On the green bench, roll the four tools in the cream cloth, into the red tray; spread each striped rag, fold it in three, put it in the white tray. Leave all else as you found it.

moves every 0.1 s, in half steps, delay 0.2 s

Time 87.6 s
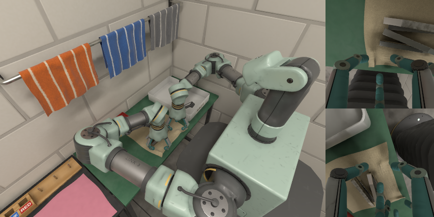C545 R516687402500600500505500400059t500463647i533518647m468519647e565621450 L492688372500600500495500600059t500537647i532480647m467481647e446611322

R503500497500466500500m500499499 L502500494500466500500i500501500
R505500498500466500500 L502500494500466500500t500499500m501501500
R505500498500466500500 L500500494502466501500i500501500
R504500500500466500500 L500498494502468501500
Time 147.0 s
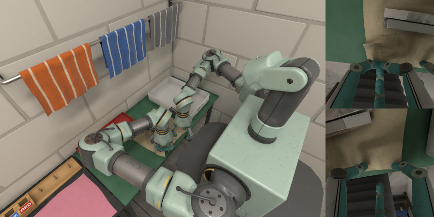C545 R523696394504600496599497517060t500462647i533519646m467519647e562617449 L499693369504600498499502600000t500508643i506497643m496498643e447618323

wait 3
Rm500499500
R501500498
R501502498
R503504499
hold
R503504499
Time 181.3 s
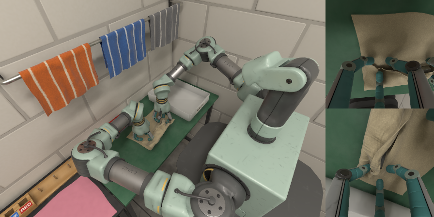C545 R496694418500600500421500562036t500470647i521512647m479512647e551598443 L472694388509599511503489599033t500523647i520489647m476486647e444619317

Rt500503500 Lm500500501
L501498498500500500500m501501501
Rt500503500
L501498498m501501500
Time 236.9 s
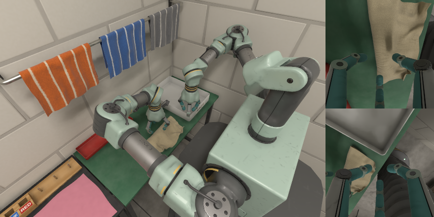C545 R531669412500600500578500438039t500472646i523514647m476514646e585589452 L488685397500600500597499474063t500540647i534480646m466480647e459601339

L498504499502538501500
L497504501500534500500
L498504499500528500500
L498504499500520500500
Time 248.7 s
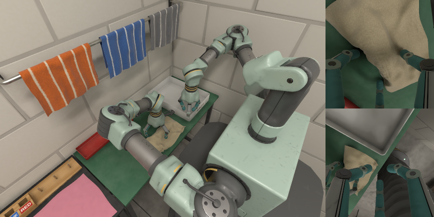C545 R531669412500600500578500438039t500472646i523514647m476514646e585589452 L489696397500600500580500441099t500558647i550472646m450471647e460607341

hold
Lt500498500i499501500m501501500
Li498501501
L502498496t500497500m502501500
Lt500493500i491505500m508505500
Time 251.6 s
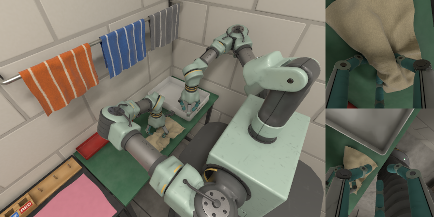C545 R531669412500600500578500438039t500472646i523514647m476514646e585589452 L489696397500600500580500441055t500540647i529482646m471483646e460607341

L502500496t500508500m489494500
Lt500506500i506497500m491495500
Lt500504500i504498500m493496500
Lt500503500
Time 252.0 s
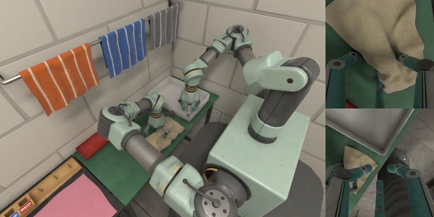C545 R531669412500600500578500438039t500472646i523514647m476514646e585589452 L489696397500600500580500441078t500548646i540477646m460477646e460607341

Lt500499500i498501500m502501500
Lt500491499i490506499m512507499
Lt500485498i482510497m520511497
Lt500483497i480512495m521512495
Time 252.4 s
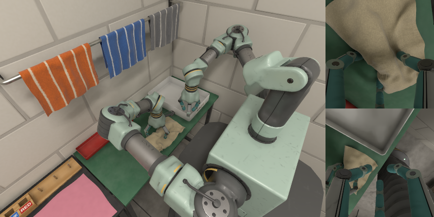C545 R531669412500600500578500438039t500472646i523514647m476514646e585589452 L489696397500600500580500441078t500548646i539477646m459476646e460607341

Lt500487498i487508497m514508497
Lt500492500i494504500m505504500
Lt500493500i499503501m500502502
Lt500494500i501502501m498502502
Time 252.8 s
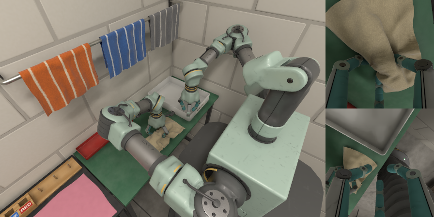C545 R531669412500600500578500438039t500472646i523514647m476514646e585589452 L489697397500600500580500441050t500539645i525483644m476483644e460607341

Lt500495500m498502501
Li501502501m498501501
Lt500496500i502502501m498501501
Lm497501500
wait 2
Li501502500m499501500
Lt500497500i502501500
Lt500500499i505500500m496499501
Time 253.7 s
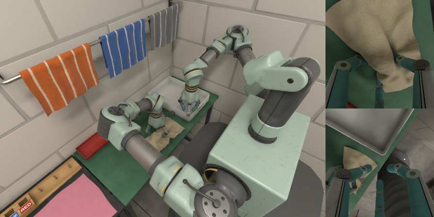C545 R531669412500600500578500438039t500472646i523514647m476514646e585589452 L489696397500600500580500441054t500538647i528482646m471482646e460607341

L502500496t500504500i509497500m492497501
Lt500506500i510496500m491496500
Lt500506500i509496500m491496500
Lt500505500i507497500m492496500
Li506498500m494497500
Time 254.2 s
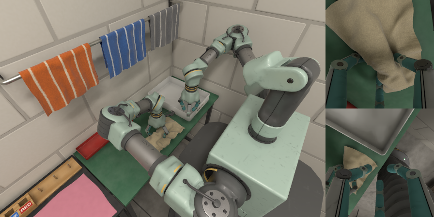C545 R531669412500600500578500438039t500472646i523514647m476514646e585589452 L489696397500600500580500441068t500543647i536479646m464479646e460607341

Lm495498500
Lt500499500i499501500m501501500
Lt500492499i489506499m511506499
Lt500486497i481510496m519511496
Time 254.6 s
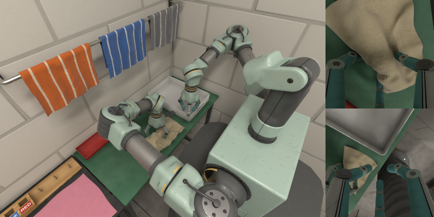C545 R531669412500600500578500438039t500472646i523514647m476514646e585589452 L489696397500600500580500441076t500545646i540477646m460477646e460607341

Lt500484497i479512495m521512495
Li486508497m513508497
Lt500492499i494505499m505505499
Lt500493500i499504500m500503501
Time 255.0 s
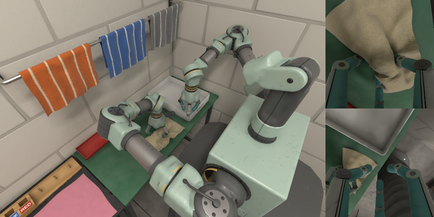C545 R531669412500600500578500438039t500472646i523514647m476514646e585589452 L489697397500600500580500441049t500538645i525482644m477483644e460607341

Lt500494500i501503500m498502501
Lt500495500i502503500m497502501
Li502502501m497502501
Lt500496500i503502501m497502501
Lt500497500m497502501
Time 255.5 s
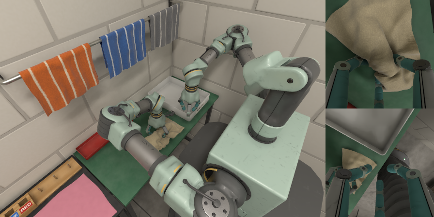C545 R531669412500600500578500438039t500472646i523514647m476514646e585589452 L489696397500600500580500441051t500538646i526482645m475482645e460607341

hold
Li502502500m498501500
Lt500499500i504501500m496500500
Lt500502500i507499500m493498500
Lt500504500i507498500m492498500
Lt500504500i506498500m493498500
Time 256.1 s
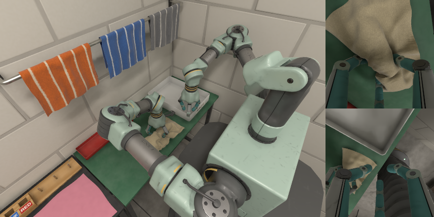C545 R531669412500600500578500438039t500472646i523514647m476514646e585589452 L489696397500600500580500441056t500538647i529481646m471481646e460607341

Lt500504500i505498500m495498500
hold
Lm497499500
Lt500499500i498501500m501501500
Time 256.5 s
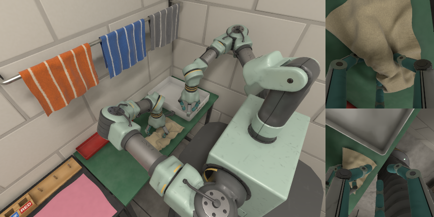C545 R531669412500600500578500438039t500472646i523514647m476514646e585589452 L489696397500600500580500441068t500542646i537479646m463479646e460607341

Lt500492499i490506499m510506499
L502498496t500486497i482510496m518510496
Lt500484496i481511494m520511494
L502498496t500488497i488508496m512508496
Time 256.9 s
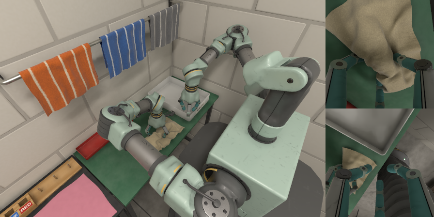C545 R531669412500600500578500438039t500472646i523514647m476514646e585589452 L489696397500600500580500441052t500538646i527482645m473483645e460607341

Lt500490499i495506499m504505500
Lt500492499i500504500m499503501
Lt500494499i501503500m497503501
Lt500494499i502503500
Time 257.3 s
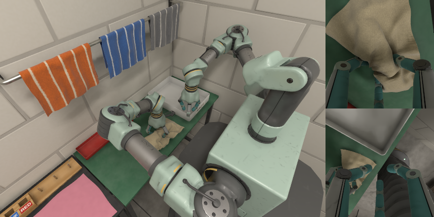C545 R531669412500600500578500438039t500472646i523514647m476514646e585589452 L489696397500600500580500441048t500537646i524482645m477482645e460607341

Lt500495500m496502501
Li502503501
Lt500496500i502503501m497502501
Li502503500
Lm498502500
hold
Li501502500m498502500
Lt500498499i503502500m497501500
L502500496t500500499i505500500m496500500
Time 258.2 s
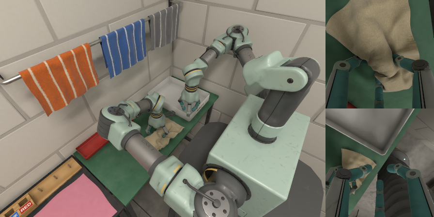C545 R531669412500600500578500438039t500472646i523514647m476514646e585589452 L489696397500600500580500441054t500537647i528481646m472481646e459607341

Lt500501499i505500500m495500500
Lt500501500i504500500
Lt500501500i504500500m496500500
Lt500499501i501501501m498501501
Lt500497500i496503500m504503500
Lt500493499i490507498m510506498
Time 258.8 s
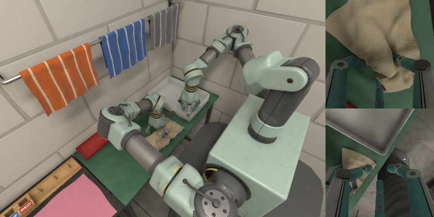C545 R531669412500600500578500438039t500472646i523514647m476514646e585589452 L489696397500600500580500441060t500538646i533480646m467481646e459607341

Lt500488497i485510495m516509495
Lt500491498i490507497m511507497
Lt500492499i495505499m505505499
Lt500494499i499504500m500504500
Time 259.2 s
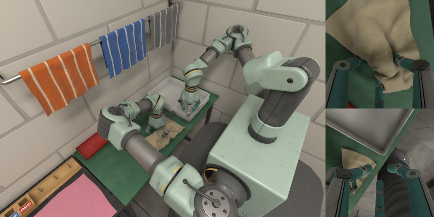C545 R531669412500600500578500438039t500472646i523514647m476514646e585589452 L490696397500600500580500441049t500537646i525482645m477482645e459607341

Li500504500m498503500
Lt500495499i501504500m498503500
Lt500496499i501503500m497503500
Li502503500m497503501
hold
Lt500497500m498502501
Li501502500
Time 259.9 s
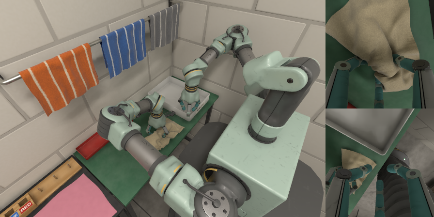C545 R531669412500600500578500438039t500472646i523514647m476514646e585589452 L490696397500600500580500441053t500537647i527481646m473482646e459607340

Li501502500
hold
Li501502500m498502500
L502500496t500499500m499502500
Lt500496500i502502500m497502500
Lt500497499i499504499m501504499
Lt500494498i495506498m506506498
L502500496t500491498i491508497m510508497
Lt500490497i489509496m511509496
Lt500488497i490509496m511509496
Lt500490498i493508497m507508497
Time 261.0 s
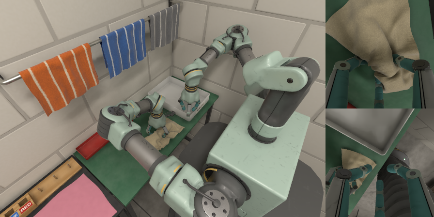C545 R531669412500600500578500438039t500472646i523514647m476514646e585589452 L490696397500600500580500441049t500537646i525482646m477482646e459607340

Lt500491498i496507498m504507498
Lt500493499i498506499m501506499
Lt500494499i500505500m499505500
Lt500495499i501505500m498504500
hold
Lt500491498i496507498m503507498
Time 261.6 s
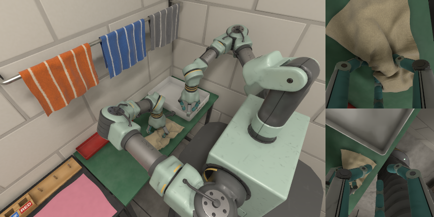C545 R531669412500600500578500438039t500472646i523514647m476514646e585589452 L490696397500600500580500441047t500537646i524481646m479482645e459607340

Lt500487497i490510496m509510496
Lt500482495i485513493m514513493
hold
L502498494t500481495i487514493m512513494
Li490513494
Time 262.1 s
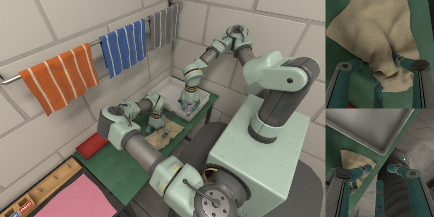C545 R531669412500600500578500438039t500472646i523514647m476514646e585589452 L490696397500600500580500441042t500537646i519482645m483483644e459607340

L502498496t500482495i491512495m507512496
Lt500483496i493512496
Lt500484496i494511496m504510497
Li495510497m503510498
Lt500485496i496510497m502509498
Lm503510498
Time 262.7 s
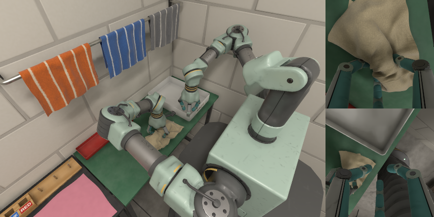C545 R531669412500600500578500438039t500472646i523514647m476514646e585589452 L490696396500600500580500441040t500537647i518482645m485483644e459607340

Lt500481495i491512495m507512495
Li491513494
hold
Lm507512495
L502496496
L502492496
L502488496
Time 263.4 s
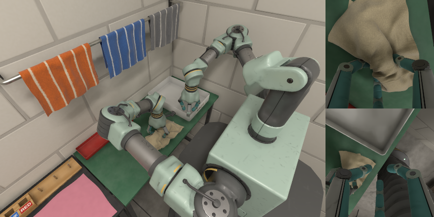C545 R531669412500600500578500438039t500472646i523514647m476514646e585589452 L490696396500600500580500441040t500537647i517483644m485483644e459607340

L501486498
L499482497t500480494
L499480497
L499478497
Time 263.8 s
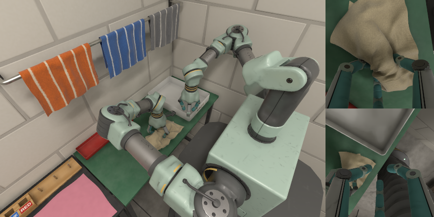C545 R531669412500600500578500438039t500472646i523514647m476514646e585589452 L490695396500600500580500441038t500538647i515484643m486484643e459606340

L501476498i494511496m506511496
L502478496t500480494
L501478498t500482495i495510497m505510497
L502478496t500490498i495506498m505506498
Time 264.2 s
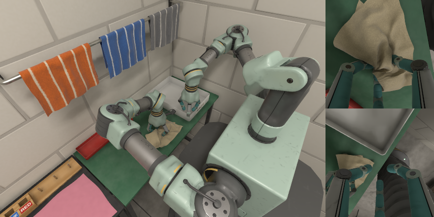C545 R531669412500600500578500438039t500472646i523514647m476514646e585589452 L490692396500600500580500441019t500524644i511490641m490491641e459603340

L499478497t500492498i495505498m505504498
L502478496t500494499i494504498m506504498
L501476498t500495499i493504498m507504498
L502480496t500496499m507504497
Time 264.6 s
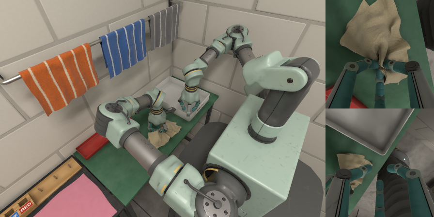C545 R531669412500600500578500438039t500472646i523514647m476514646e585589452 L490689396500600500580500441006t500514642i509496641m492496641e459601339

Lt500495499i492504496m508504496
Lt500494499i491504496m509505496
hold
L501496498t500494498i490504495m510505495
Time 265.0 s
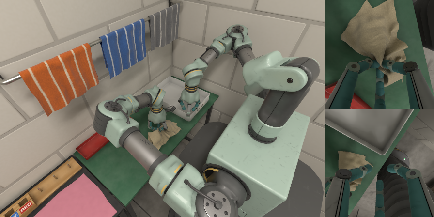C545 R531669412500600500578500438039t500472646i523514647m476514646e585589452 L490687396500600500580500441005t500513643i508497642m492496642e459600339

Lt500493497i489505494m511506494
Lt500492497
hold
Lm512506493
Lt500492496i488506493
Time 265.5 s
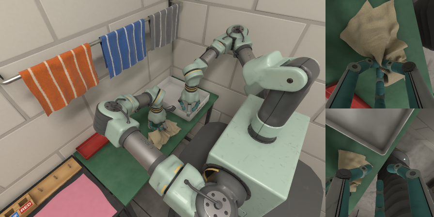C545 R531669412500600500578500438039t500472646i523514647m476514646e585589452 L490686396500600500580500441004t500513644i508497643m492496643e459600339

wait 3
L500500496
L500502496
L502506496
L502508496
L502510496
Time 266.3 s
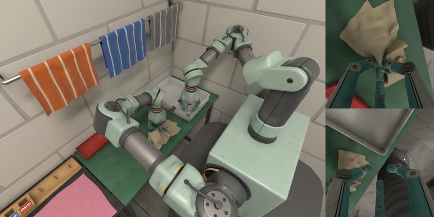C545 R531669412500600500578500438039t500472646i523514647m476514646e585589452 L490687396500600500580500441004t500512644i508497643m492496643e459600339

L502512494
L502512494
L502512494
L502512496
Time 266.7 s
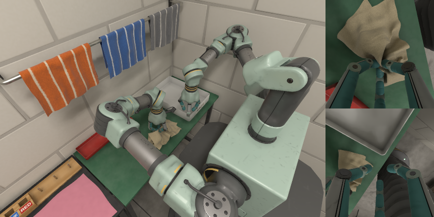C545 R531669412500600500578500438039t500472646i523514647m476514646e585589452 L490689396500600500580500441004t500512644i508497643m492496643e459602339

L502512496t500492496
L501496498
hold
hold
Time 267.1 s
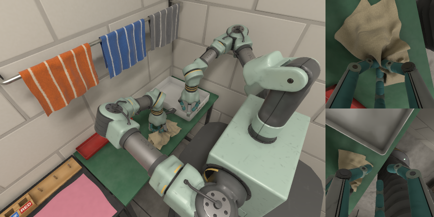C545 R531669412500600500578500438039t500472646i523514647m476514646e585589452 L490690396500600500580500441004t500512643i508496643m492496643e459602340

hold
hold
hold
L500498496
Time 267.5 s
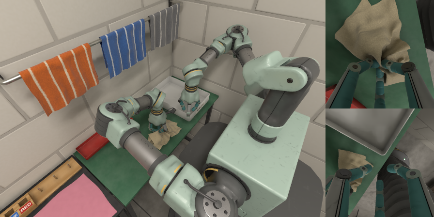C545 R531669412500600500578500438039t500472646i523514647m476514646e585589452 L490690396500600500580500441004t500512644i508496643m492496643e459602340

Lt500493497i489505494m511506494
L502498496t500499499i497501498m503502498
L504498495t500508502i508494502m492495502
Lt500512503i512492503m487492503
L505498493t500512503i513491503m486492503
